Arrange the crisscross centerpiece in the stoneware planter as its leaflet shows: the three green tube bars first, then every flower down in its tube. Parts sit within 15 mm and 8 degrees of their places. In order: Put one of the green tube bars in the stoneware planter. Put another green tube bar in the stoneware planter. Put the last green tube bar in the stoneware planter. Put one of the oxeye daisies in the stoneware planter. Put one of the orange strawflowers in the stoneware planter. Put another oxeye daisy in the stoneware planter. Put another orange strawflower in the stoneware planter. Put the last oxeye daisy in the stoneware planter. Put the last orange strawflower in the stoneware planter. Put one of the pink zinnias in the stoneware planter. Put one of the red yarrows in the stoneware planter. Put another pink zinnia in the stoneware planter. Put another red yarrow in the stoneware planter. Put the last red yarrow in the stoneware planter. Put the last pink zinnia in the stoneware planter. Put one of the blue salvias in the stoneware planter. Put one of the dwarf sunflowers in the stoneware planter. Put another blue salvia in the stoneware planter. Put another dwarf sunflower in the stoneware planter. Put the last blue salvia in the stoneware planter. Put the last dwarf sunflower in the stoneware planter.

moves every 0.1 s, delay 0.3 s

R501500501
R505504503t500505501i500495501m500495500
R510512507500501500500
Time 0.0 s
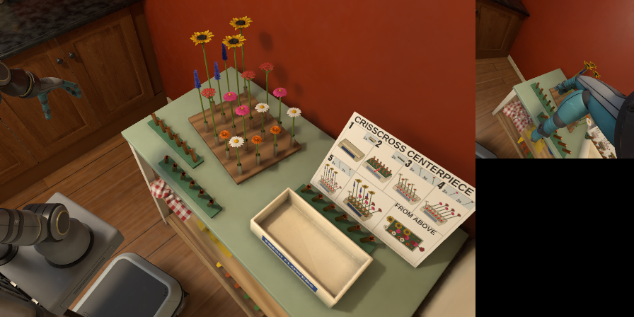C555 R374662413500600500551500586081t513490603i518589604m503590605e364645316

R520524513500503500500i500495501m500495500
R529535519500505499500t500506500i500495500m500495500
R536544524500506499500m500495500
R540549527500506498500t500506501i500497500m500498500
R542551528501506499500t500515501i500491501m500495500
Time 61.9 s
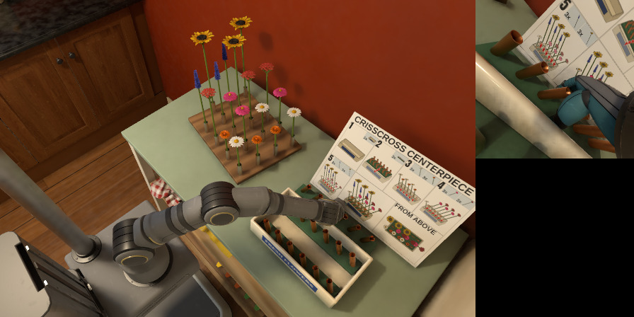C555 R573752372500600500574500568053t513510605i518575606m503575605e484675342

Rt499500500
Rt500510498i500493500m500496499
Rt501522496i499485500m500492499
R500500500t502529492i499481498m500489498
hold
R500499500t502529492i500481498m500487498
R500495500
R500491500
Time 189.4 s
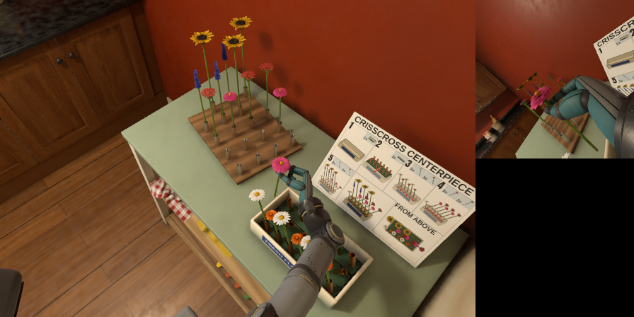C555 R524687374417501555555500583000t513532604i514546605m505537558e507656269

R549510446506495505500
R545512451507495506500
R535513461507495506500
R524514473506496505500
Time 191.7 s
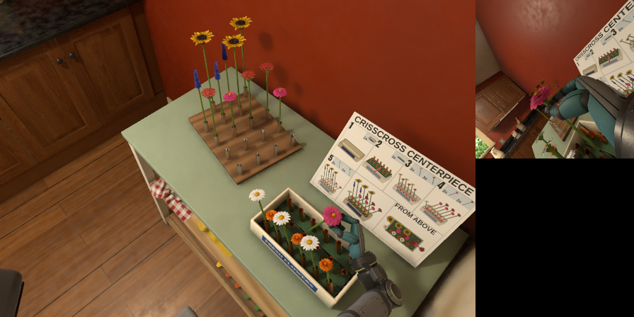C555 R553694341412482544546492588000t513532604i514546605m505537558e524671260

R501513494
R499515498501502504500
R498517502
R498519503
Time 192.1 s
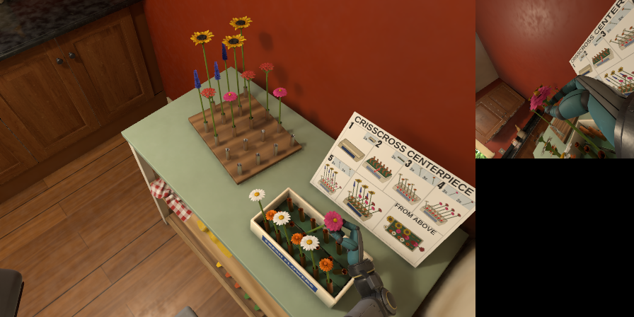C555 R554696338416475549552494585000t513532604i514546605m505537558e524670258

R498521504501500502500t502505499i500496499
R499524504502500503500
R498525505502499503500
R497524505
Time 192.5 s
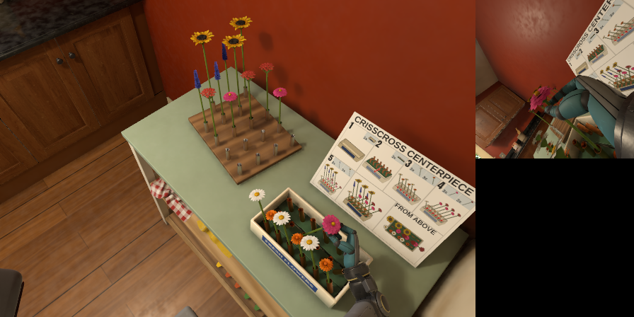C555 R554701338418472549553495585000t513532604i514546605m505537558e525673258

R497517504
R499510502500500501500
R500503500
hold
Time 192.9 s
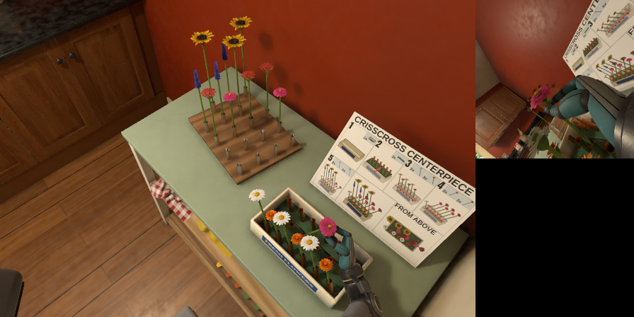C555 R553708340418469548552494585000t514533605i513547606m505537558e528678259

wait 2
R500500500
Rt500502499i500498499
Rt499500500i500499500
Rt500499500i500501500
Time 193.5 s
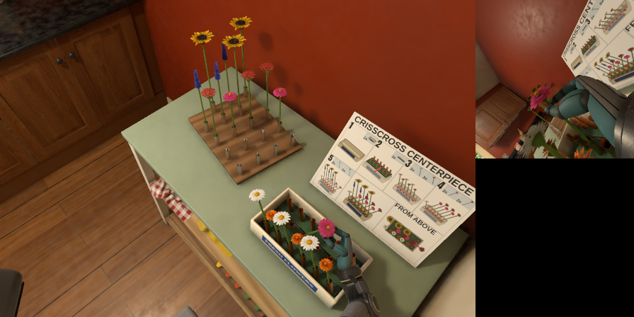C555 R553711340418468548552495585000t513533605i513547606m505537558e528680260

Rt501498500i500502500
Rt501498500i500502500
Rt500497500i499503500
Rt500495500i499505500m500500502
hold
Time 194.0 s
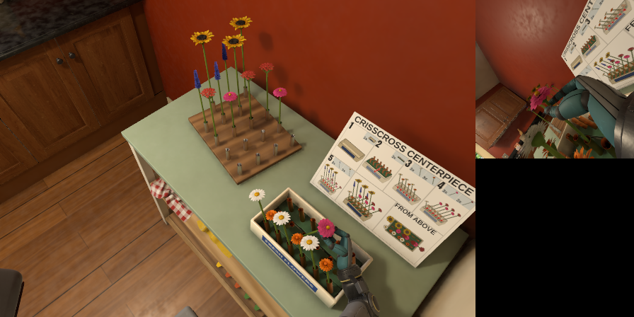C555 R553711340418468548552495585000t513531605i513548606m505537558e528680260

Rt500497500m500500502
Rm500500502
Rm500500502
Rt499499500m500500502
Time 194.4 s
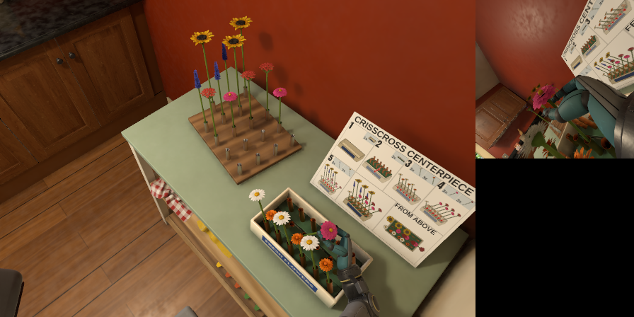C555 R553711340418468548552495585006t513526605i513553606m505537560e528680260

R504501497
R510504494
R519508488
R527511484
R529508483499503499500t500498500i500503500
R526500484497507498500
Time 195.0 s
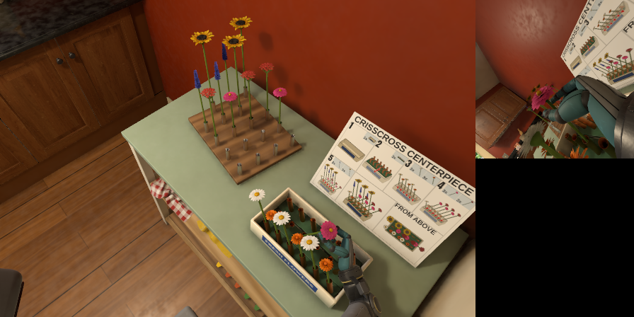C555 R554712339418468548552495585008t513525605i513553606m505537562e529681260

R521485487494512496500t500498500
R517467490492516495500e484456488
R514451492491520494500e474442487
R511439494491522493500e464435488
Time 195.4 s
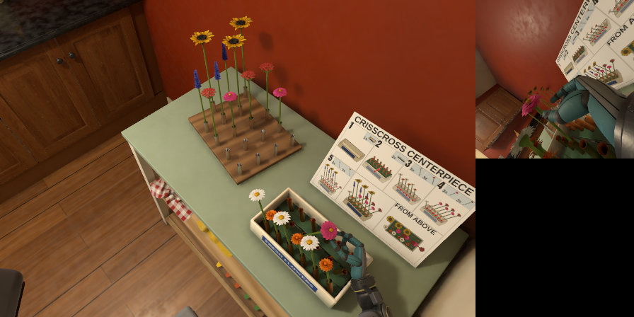C555 R563714335420470552555496583010t512523605i513556606m505537562e531686258

R509436496490522493500
R507436500490522493500
R505446503491519495500
R504460506492516495500
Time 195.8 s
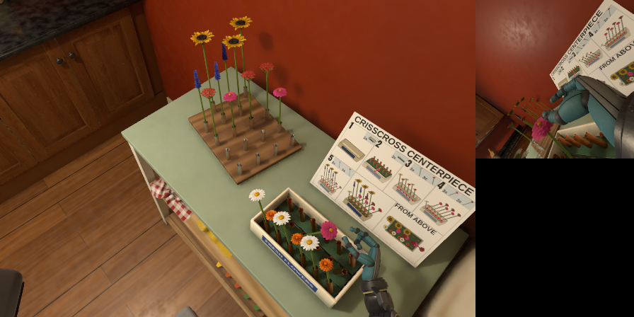C555 R568699333431481570571499570011t512523605i513556606m505537562e524670254

R503475505494511497500
hold
R502495502
hold
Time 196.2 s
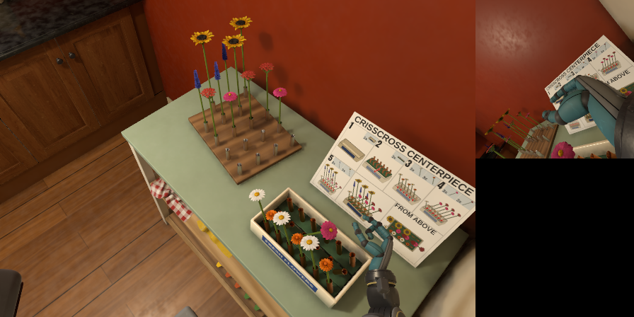C555 R570683334446493584584500554011t512523605i513556606m505537562e511654252

hold
hold
hold
B501504500
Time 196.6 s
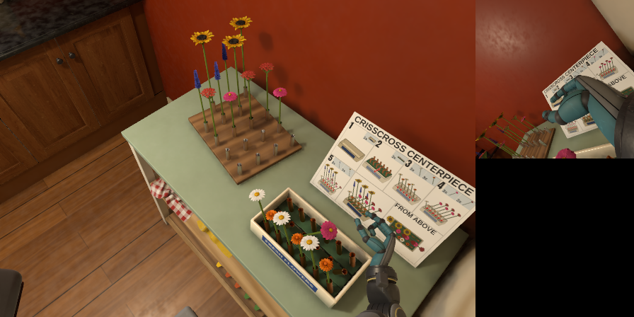C555 R571681335449495586586501551011t512523605i513556606m505537562e508652252

B502512500
B504521500
B506530501
B508539501
B509547501
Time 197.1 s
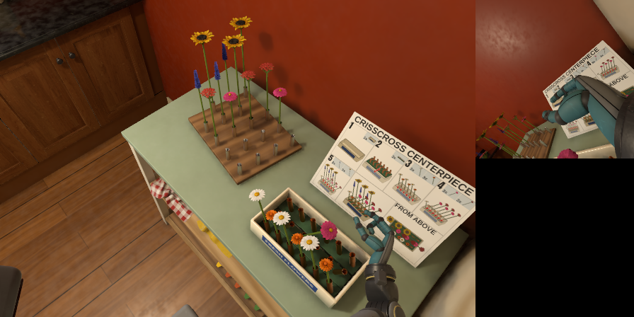C555 R570681337449495586586501551011t512523605i513556606m505537562e507652254

B511554501
R499500501 B512560501
B513565501
B514569501
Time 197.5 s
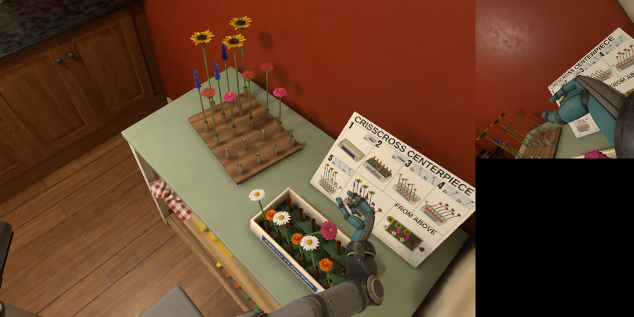C555 R561681351449495586586501551011t512523605i513556606m505537562e500652267

B515573501
B515575501
B515576501
B515576502
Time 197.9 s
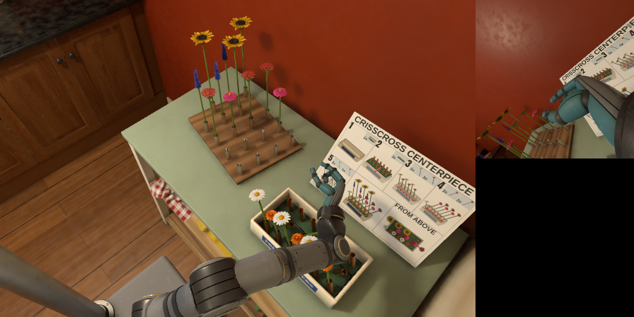C555 R549681371449495586586501551011t512523605i513556606m505537562e487652289

B515574502
B514572501
B513568501
B512563501
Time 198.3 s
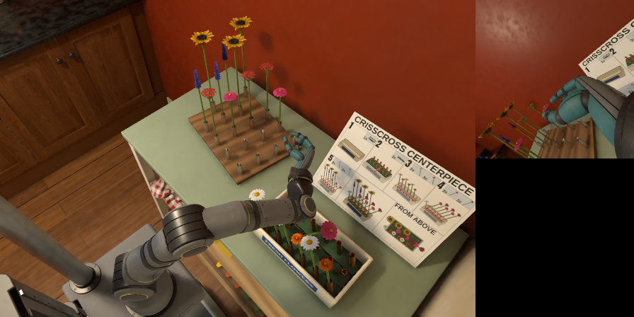C555 R533682398448495586586501552011t512523605i513556606m505537562e471652315

B512557501
B510550501
B509543501
B507535501
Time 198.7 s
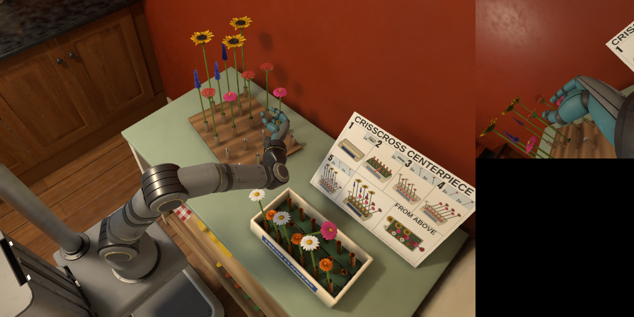C555 R517682425448495585585501552011t512523605i513556606m505537562e457652339

B506527500
B503517500
B501508500
hold
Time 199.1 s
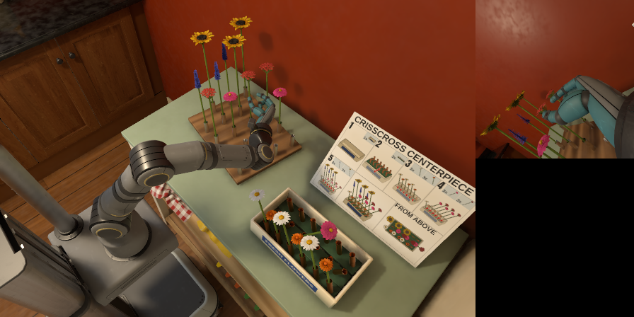C555 R508682440448495585585501552011t512523605i513556606m505537562e447652355

hold
hold
hold
R501499503498502499500
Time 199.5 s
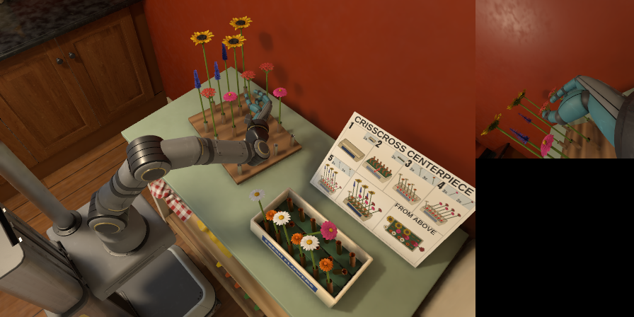C555 R506682442448495585585501552011t512523605i513556606m505537562e445652359

R503499507497504498500
R504504514495506497500
R505512520494507496500
R506526527492506495500
R506537532492505495500
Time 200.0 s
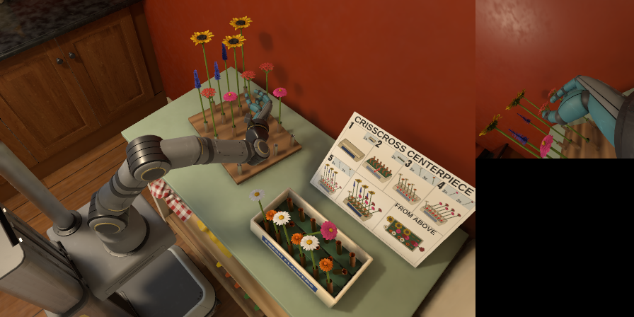C555 R507682443449497586586501551011t512523605i513556606m505537562e444652359

R506541533492505495500
R504538532493505495500
R501529527493506495500
R499520521494506496500
